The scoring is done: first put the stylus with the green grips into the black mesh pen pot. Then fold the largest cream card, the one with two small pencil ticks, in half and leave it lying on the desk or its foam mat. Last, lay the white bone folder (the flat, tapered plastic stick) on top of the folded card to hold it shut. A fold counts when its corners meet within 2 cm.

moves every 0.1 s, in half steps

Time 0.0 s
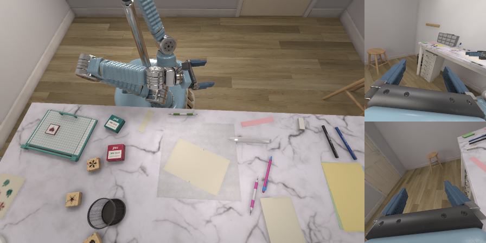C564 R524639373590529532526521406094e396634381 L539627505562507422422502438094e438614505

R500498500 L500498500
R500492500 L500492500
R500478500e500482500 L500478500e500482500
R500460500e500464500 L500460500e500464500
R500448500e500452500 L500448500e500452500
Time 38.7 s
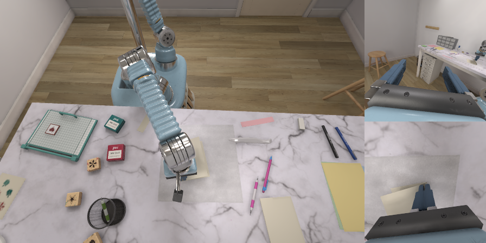C564 R494659271502599487401500485003e460602352 L539613505562507422422502438094e438599505

R498530500
R500522500
R500520502
R500522500500502500500
R500520500
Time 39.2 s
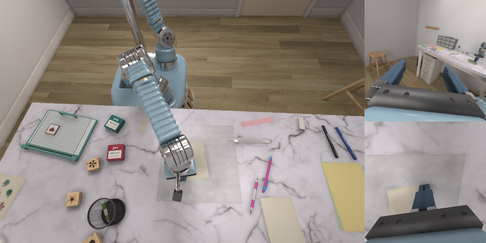C564 R494662271502599486401500486003e460602352 L539613505562507422422502438094e438599505

R500506500
R500488500
R500460504
R498436514
R493442548
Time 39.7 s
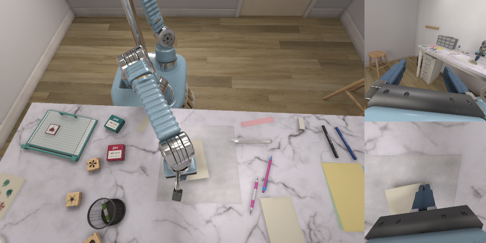C564 R494656272502599487401500486003e459602352 L539613505562507422422502438094e438599505

R488466582
R483488602
R483502598
R488526572
R495546540
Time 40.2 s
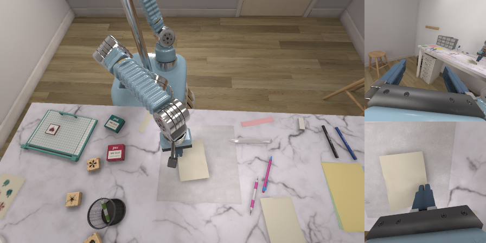C564 R491654293502599486401500486003e438600362 L539613505562507422422502438094e438599505

R498552516
R498542506
R498532502
R500526500
R500522500
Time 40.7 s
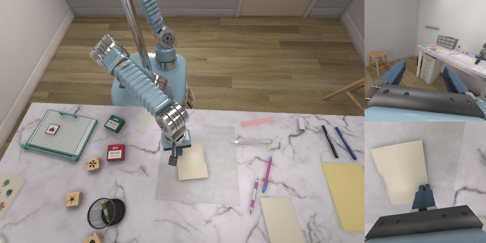C564 R491662295502599486401500486003e436600362 L539613505562507422422502438094e438599505

R500518500
R500504500
R500486500
R500456500
R500432500
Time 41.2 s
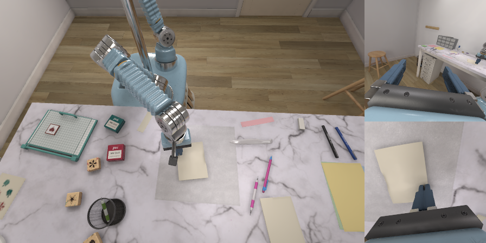C564 R491659295502599487401500486003e437600362 L539613505562507422422502438094e438599505

R500432500
R500448500
R498470500
hold
hold
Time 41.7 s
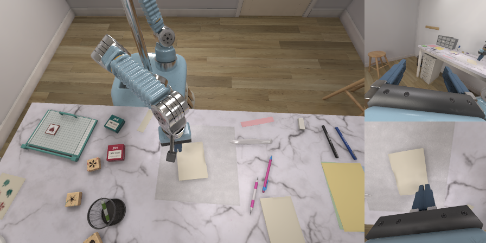C564 R491649295502599487401500486003e437600362 L539613505562507422422502438094e438599505

hold
R502480500500500500540
R504462502500506498540
R512460504504522492540
R520472505506540488532
R530484507511558482500
